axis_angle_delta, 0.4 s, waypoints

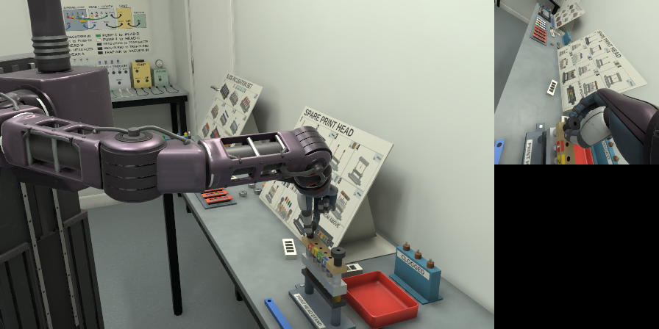R 542 99 156, 1 1 -100, -13 99 1, 17, tips 13 24 104, 20 53 105, 6 53 105, -8 34 50, -18 33 44. Base. Camera 802 -676 559, -42 84 -33, 90 44 -3

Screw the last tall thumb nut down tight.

position: -0.1 0.0 0.1; rotation: 0.01 -0.01 -1.00 40.2; gripper: 0.2; thumb: 0.3 1.7 -0.6; index: -0.2 -0.9 -0.3; middle: -0.1 -0.9 -0.4; ring: 0.0 0.1 -0.2; little: 0.0 0.1 -0.1
base: 0.0 0.0 0.0
